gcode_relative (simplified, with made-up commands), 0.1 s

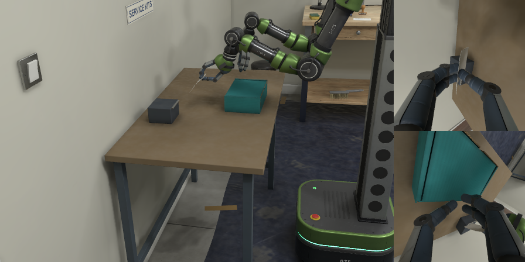R 546 -74 954, 3 61 -79, -44 72 54, 7, tips 0 -12 146, 12 11 146, -12 12 146. L 690 141 974, 82 -2 -57, -57 1 -82, 0, tips 0 5 144, 12 -8 146, -12 -8 146. Base. Camera 269 1985 1596, 22 -88 -43, -97 -22 -4

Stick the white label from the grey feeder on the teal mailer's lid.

T1 G91 G1 X0.0 Y0.0 Z0.0 A0.0 B0.0 C0.0 S7.4
T2 G91 G1 X-17.9 Y-15.2 Z0.2 A0.0 B0.0 C0.0 S0.2
